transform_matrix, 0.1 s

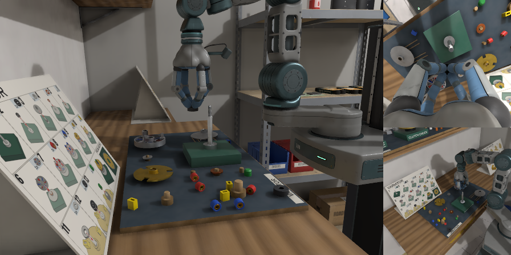R 501 -57 1034, 1 0 -100, 97 25 1, 11, tips 0 -15 156, 15 0 156, 0 14 156, -15 0 156. Base. Camera 693 725 1154, -23 -94 -24, -97 24 -2
matrix: -0.254 0.967 0.009 0.501 0.967 0.254 0.001 -0.057 -0.001 0.008 -1.000 1.034; gripper: 0.011; thumb: 0.000 -0.015 0.156; index: 0.015 0.000 0.156; middle: 0.000 0.014 0.156; ring: -0.015 0.000 0.156
base: 0.000 0.000 0.000

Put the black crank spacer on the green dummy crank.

matrix: -0.196 0.981 -0.001 0.475 0.981 0.196 0.002 -0.036 0.003 -0.001 -1.000 1.059; gripper: 0.000; thumb: 0.000 -0.002 0.148; index: -0.008 0.000 0.143; middle: 0.000 -0.007 0.143; ring: 0.008 0.000 0.143
